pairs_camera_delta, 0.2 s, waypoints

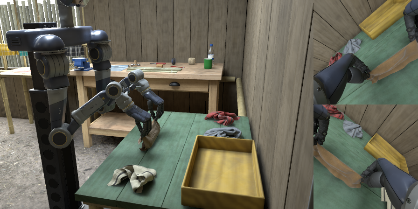R -59 127 1210, 4 93 37, 99 2 -16, 0, tips 16 42 125, 24 52 126, 4 50 126, -12 47 122, -28 49 109. L -7 68 1389, 0 97 24, -93 -9 34, 0, tips 15 -41 125, 22 -53 127, 5 -50 125, -13 -47 122, -28 -49 110. Base. Camera 580, -2 -95 -30

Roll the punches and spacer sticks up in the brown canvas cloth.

R: position x=-32 y=-1 z=+9 rotation rx=+0.0 ry=-0.1 rz=+0.3 thumb thumb_x=+2 thumb_y=+31 thumb_z=-15 index index_x=-4 index_y=-18 index_z=-8 middle middle_x=+1 middle_y=-8 middle_z=-4 ring ring_x=+0 ring_y=+1 ring_z=+0 little little_x=+0 little_y=+1 little_z=+0 | L: position x=-33 y=-1 z=+8 rotation rx=+0.2 ry=+0.4 rz=+0.4 thumb thumb_x=+3 thumb_y=-30 thumb_z=-14 index index_x=-2 index_y=+20 index_z=-9 middle middle_x=+0 middle_y=+7 middle_z=-4 ring ring_x=+0 ring_y=-1 ring_z=+0 little little_x=+0 little_y=+0 little_z=+0 | base forward=+0 left=+0 turn_left=+0.0
